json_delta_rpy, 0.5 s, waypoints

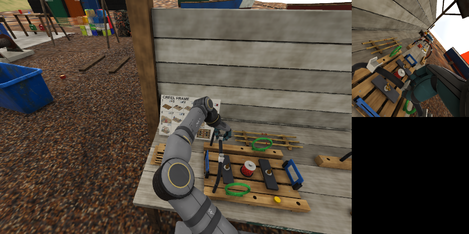R 510 18 292, 0 0 -100, 1 -100 0, 13, tips 12 27 104, 19 52 105, 4 52 105. Base. Camera 24 171 815, 75 10 -65, 13 -99 0

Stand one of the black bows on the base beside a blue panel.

{"arm": {"position": {"x": -0.8, "y": -0.1, "z": -15.7}, "grip": 0.01, "thumb": {"thumb_x": 2.0, "thumb_y": 21.1, "thumb_z": -8.0}, "index": {"index_x": -0.9, "index_y": -10.1, "index_z": -3.9}, "middle": {"middle_x": 0.7, "middle_y": -10.9, "middle_z": -5.0}}, "base": {"forward": 0.0, "left": -0.1, "turn_left": 0.0}}
